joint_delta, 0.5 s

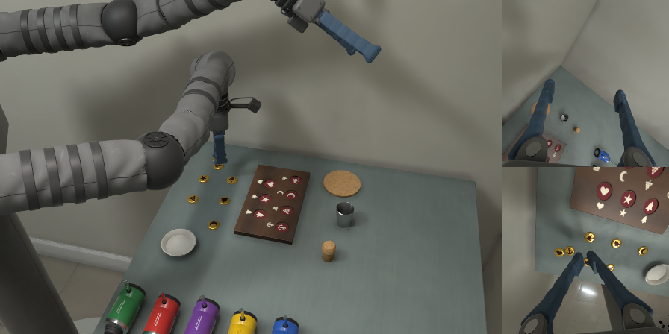R joints 80 1 -90 66 -132 105 -141, 562 73 874, -2 -1 -100, -12 -99 1, 8. L joints 87 -6 -42 42 64 -74 57, 837 -84 1212, 70 -42 -57, -19 -89 42, 124. Camera 397 -875 1724, 18 71 -68, 96 -28 -3

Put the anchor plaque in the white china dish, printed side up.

R465388494291504437445501 L497502498509486525496500
